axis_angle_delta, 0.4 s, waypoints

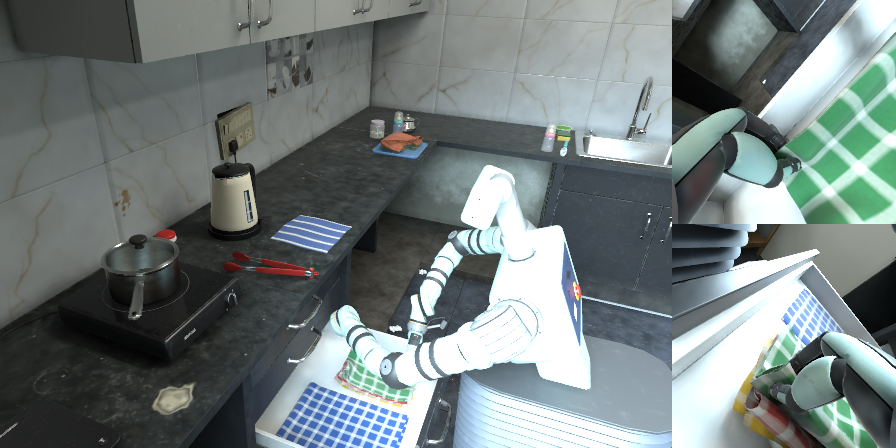R 399 -57 489, 0 -1 -100, 0 100 -1, 0, tips 12 35 103, 14 47 104, 3 47 104. L 588 -58 497, 0 0 -100, 1 100 0, 0, tips 15 -35 103, 18 -48 105, 3 -47 104. Base. Camera 153 1144 1597, 36 -82 -45, -91 -41 2

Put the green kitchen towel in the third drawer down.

right position: 0.0 -0.2 -0.1; thumb: 0.3 1.5 -0.6; index: 0.3 -1.1 -0.4; middle: 0.1 -0.4 -0.1
left position: 0.0 -0.2 0.0; thumb: -0.1 -0.8 -0.4; index: -0.1 0.7 -0.3; middle: 0.1 0.2 -0.1
base: 0.0 0.0 0.0
